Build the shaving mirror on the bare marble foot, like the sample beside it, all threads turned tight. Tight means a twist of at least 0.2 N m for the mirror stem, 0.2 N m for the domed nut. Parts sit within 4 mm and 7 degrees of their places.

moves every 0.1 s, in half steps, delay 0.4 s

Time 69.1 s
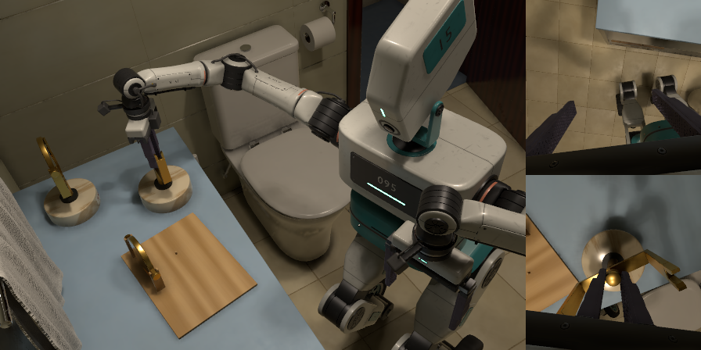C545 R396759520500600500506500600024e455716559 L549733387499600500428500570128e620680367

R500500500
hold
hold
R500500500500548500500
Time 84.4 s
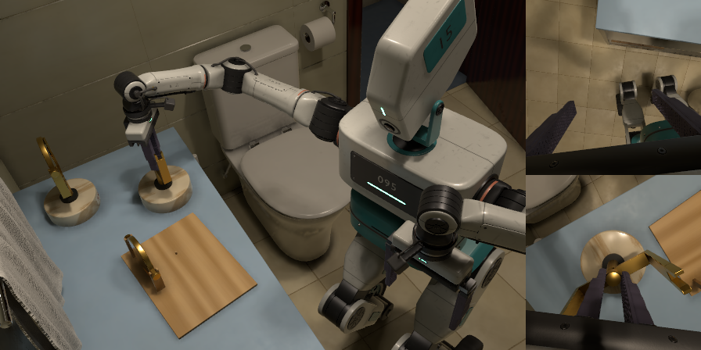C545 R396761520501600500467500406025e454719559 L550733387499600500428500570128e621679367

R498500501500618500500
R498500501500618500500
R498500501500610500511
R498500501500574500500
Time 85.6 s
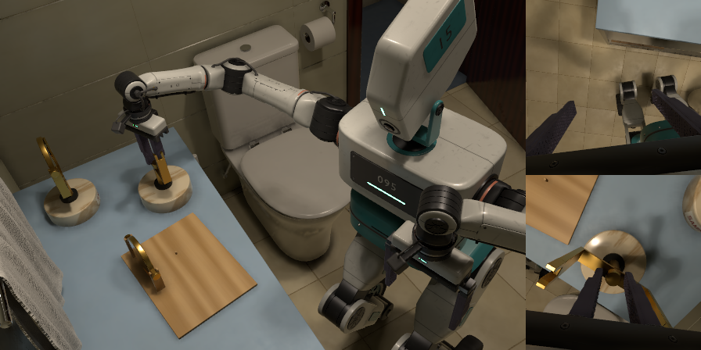C545 R396761520500600500416500554036e455720559 L549733387499600500428500570128e621679367

R500500500500386500500
R500500500500384500500
R500500500501382502500
R500500500501382502500
R501500502500384500500
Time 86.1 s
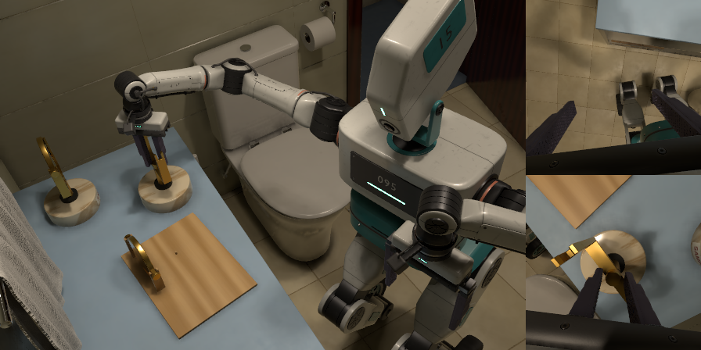C545 R396761520500600500400500499036e454720559 L549733387499600500428500570128e621679367

R500500500500384500500
R500500500500384500500
R500500500500384500500
R500500500500384500500
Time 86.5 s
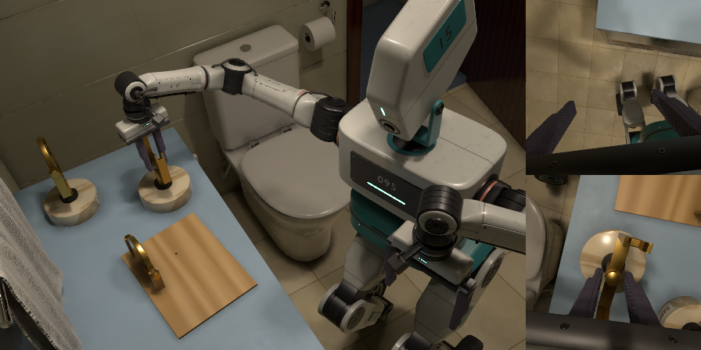C545 R396761520500600500430500428036e454720559 L549733387499600500428500570128e621679367

R500500500500382500500
R500500500500382500500
R500500500500384500500
R500500500500384500500
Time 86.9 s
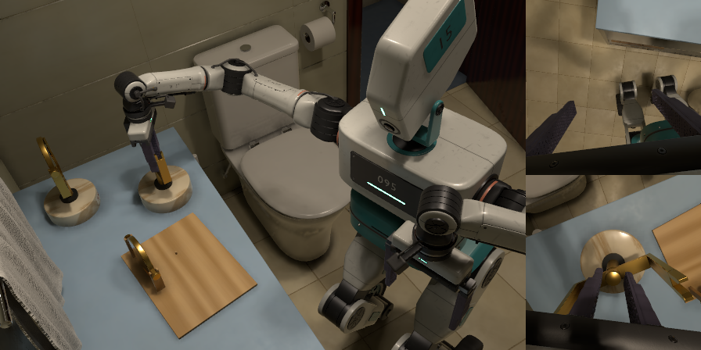C545 R396761520500600500522500402036e454720559 L549733387499600500428500570128e621679367

R500500500500384500500
R500500500500384500500e501494502
R500500500500384500500
R500500500500384500500
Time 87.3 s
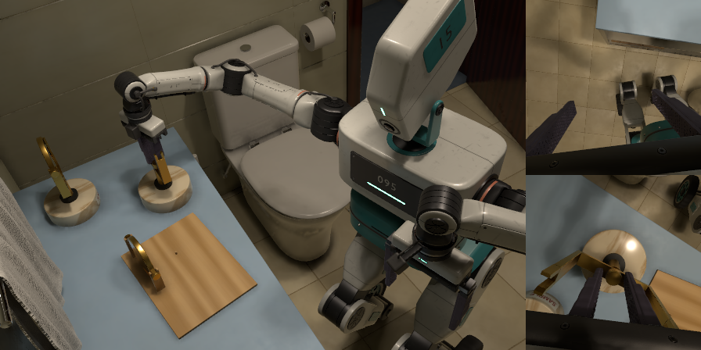C545 R396761520500600500590500456036e454720559 L549733387499600500428500570128e621679367

R500500500500382500500
R500500500500382500500
R500500500500384500500
R500500500500384500500
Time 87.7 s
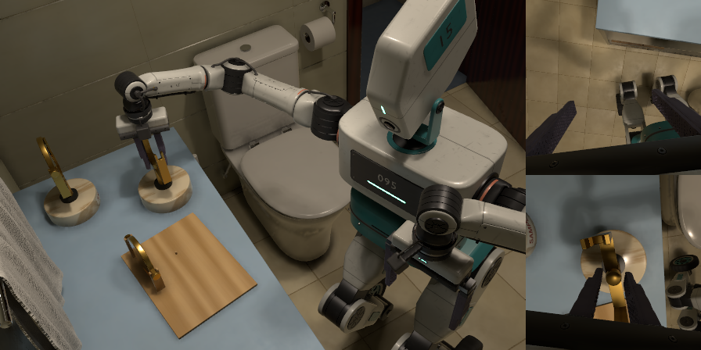C545 R396761520500600500591500542036e454720559 L549733387500600500428500570128e621678367

R500500500500390500464
R500500500500426500500
R500500500502466499500
R500500500502488499500
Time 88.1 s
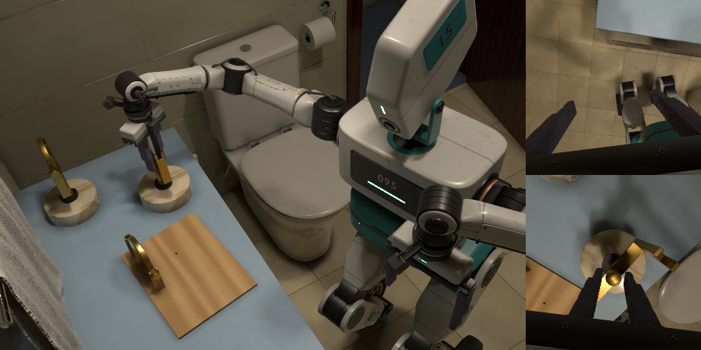C545 R396761520500600500535500594036e454720559 L549733387499600500428500570128e621678367

hold
hold
hold
hold
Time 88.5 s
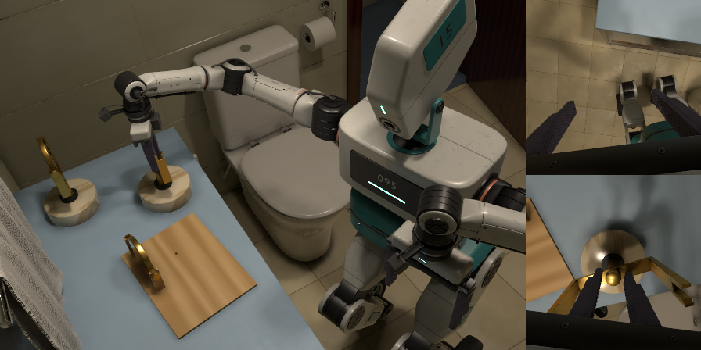C545 R396761520500600500489500599036e454720559 L549733387499600500428500570128e621678367

hold
R500500500498546501500
R500500500498592501500
R500500500500606500500
R500500500500606500500
R500500500500608500500
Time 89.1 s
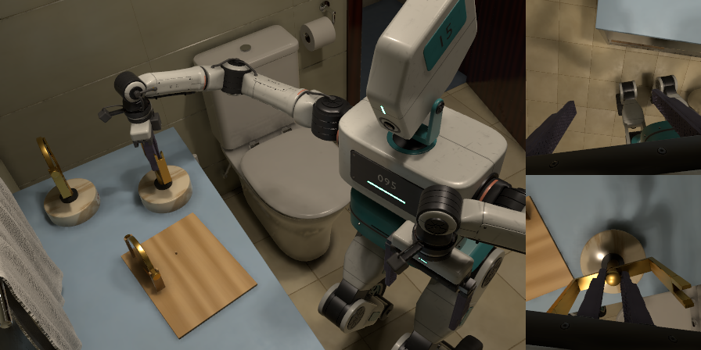C545 R396761520500600500488500599025e454720559 L549733387499600500428500570128e621678367

R500500500500608500500
R499500498500608500500
R499500498500608500500
R499500498500608500500
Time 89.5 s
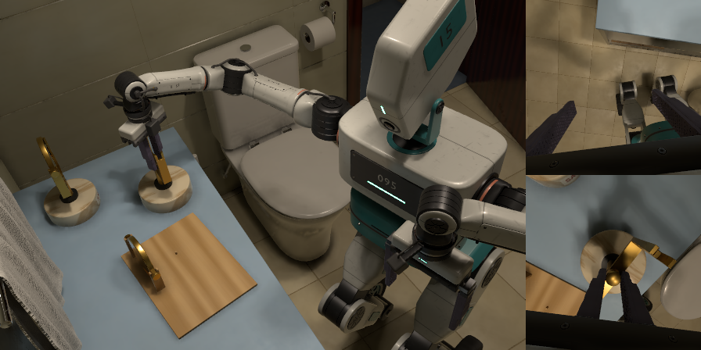C545 R396761520500600500567500574025e454720559 L549733387499600500428500570128e621678367

R499500498500608500500
R499500498500608500500
R499500498500608500500
R497500499500608500500
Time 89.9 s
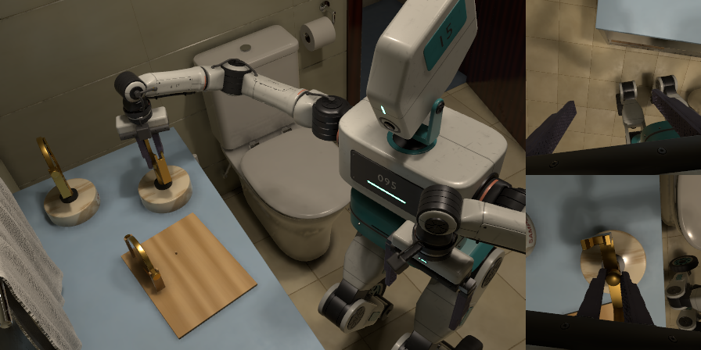C545 R396761520500600500600500501025e454720559 L549733387499600500428500570128e621678367

R497500499500608500500
R497500499499608503500
R497500499499608503500
R497500499501608502500
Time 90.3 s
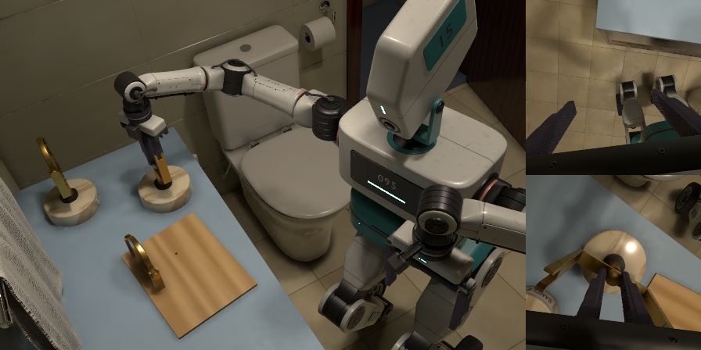C545 R396761520501600500569500427025e454720559 L549733387499600500428500570128e621678367

R497500499500608500500
R497500499500606500500
R498500501500606500500
R498500501501608502500
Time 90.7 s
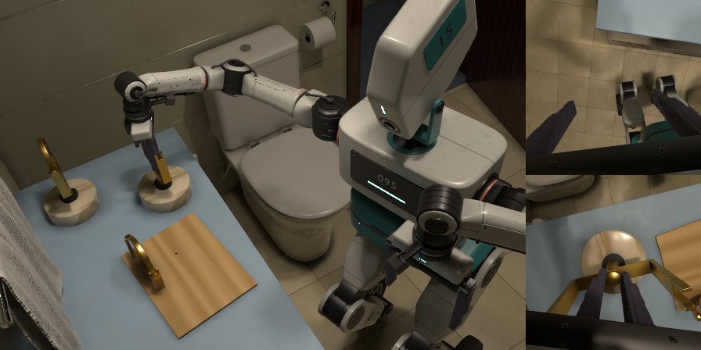C545 R396761520500600500494500400025e454721559 L549733387499600500428500570128e621678367

R498500501501608502500e500496500
R498500501500608500500
R498500501500608500500
R498500501500608500500
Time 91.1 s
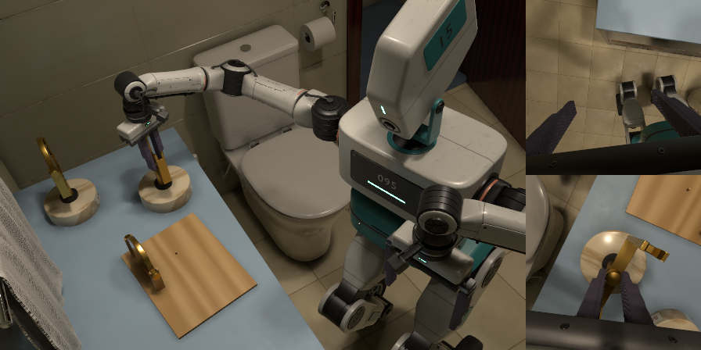C545 R396761520500600500423500436025e454721559 L549733387499600500428500570128e621678367

R498500501500602500511
R498500501500570500500
R500500500500534500500
hold
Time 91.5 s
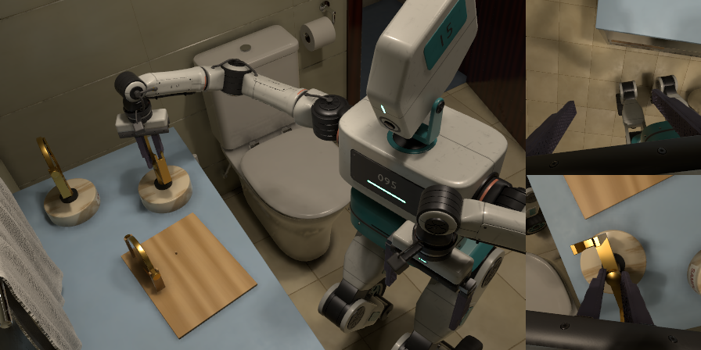C545 R396761520500600500401500513025e454721559 L550733387499600500428500570128e621678367

R500500500500502500500
hold
hold
hold
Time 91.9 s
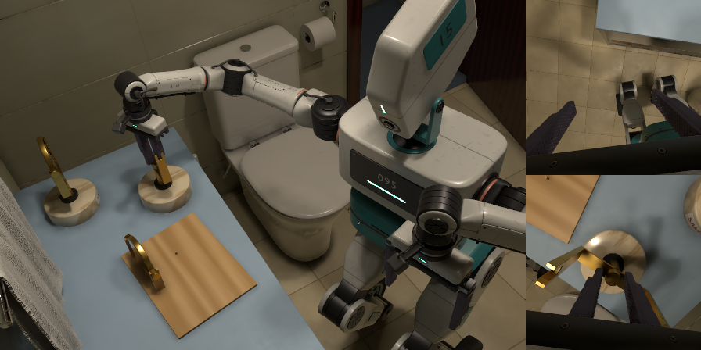C545 R396761520500600500416500554036e454721559 L549733387499600500428500570128e621678367

hold
R500500500500452500500
R500500500500406500500
R500500500500390500500
R500500500500388500500
R500500500500388500500
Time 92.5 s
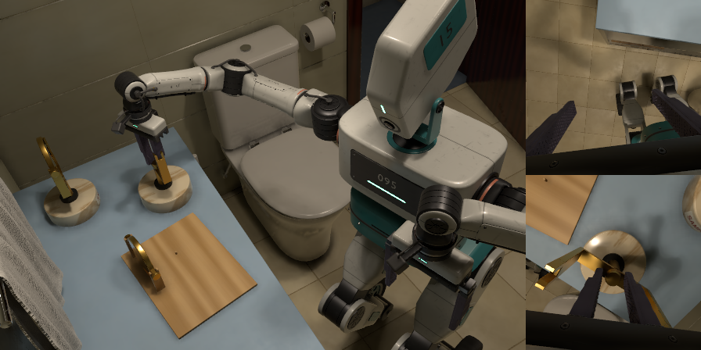C545 R396761520500600500409500542036e454721559 L549733387499600500428500570128e621678367

R500500500500388500500
R500500500501388502500
R500500500501388502500
R501500502500390500500
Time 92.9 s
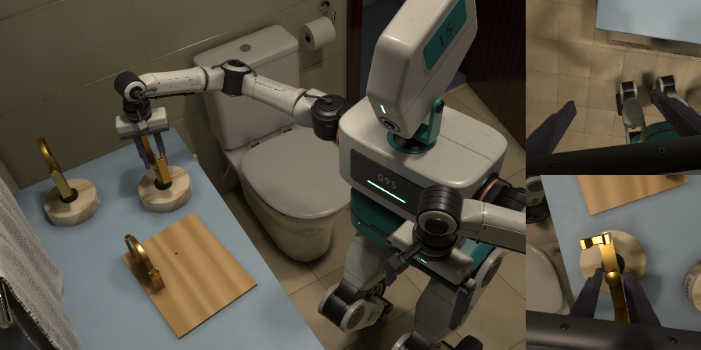C545 R396761520500600500405500470036e454721559 L549733387499600500428500570128e621678367

R500500500500390500500
R500500500500388500500
R500500500500388500500
R500500500500388500500
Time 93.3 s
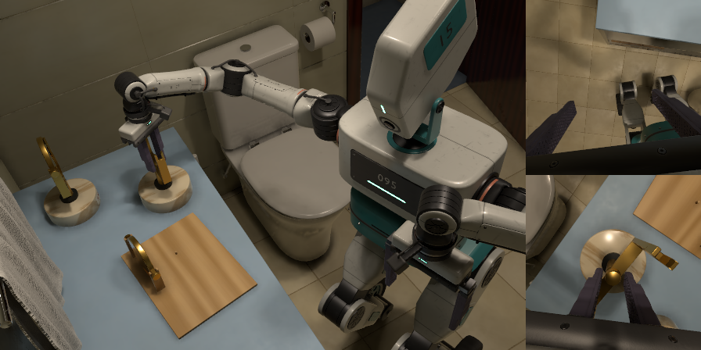C545 R396761520500600500470500405036e454721559 L549733387499600500428500570128e621678367

R500498500500388500500
R500498500500388500500
R500500500500388500500
R500502500500388500500
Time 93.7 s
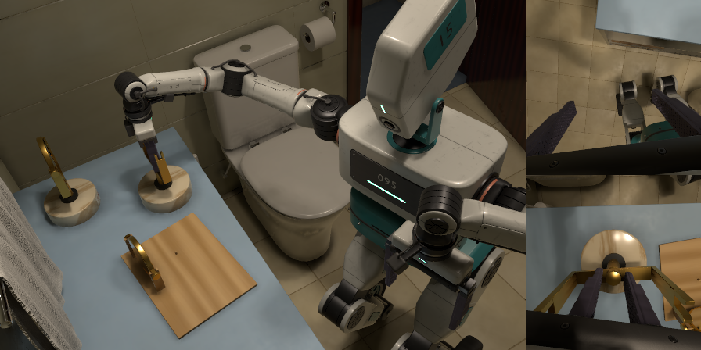C545 R396761520500600500552500415036e454721559 L549733387499600500428500570128e621678367

R500500500500390500500
R500500500500390500500
R500500500500388500500
R500500500500388500500
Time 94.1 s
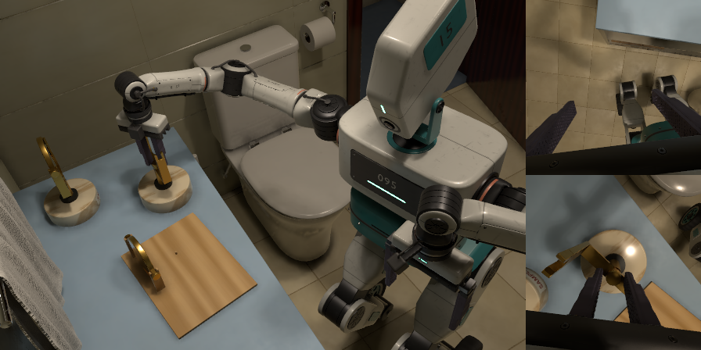C545 R396761520500600500599500483036e454721559 L549733387499600500428500570128e621678367

R500500500500388500500
R500500500500388500500
R500500500502396499464
R500500500502430499500
